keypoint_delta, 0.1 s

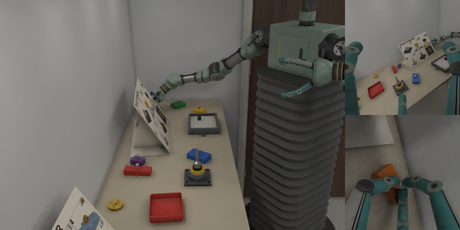R -207 751 1837, -76 57 -30, -58 -41 70, 11, tips 0 -16 145, 9 5 144, -12 8 145. L 384 342 1103, -87 10 48, 44 -27 86, 142, tips 0 82 147, 71 -41 147, -71 -41 147. Base. Camera 799, -2 40 91, 100 5 0

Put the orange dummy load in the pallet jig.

R500500500494496508507505493t500505498i499499500m503494498 L500500500501500500500500500 B500500500
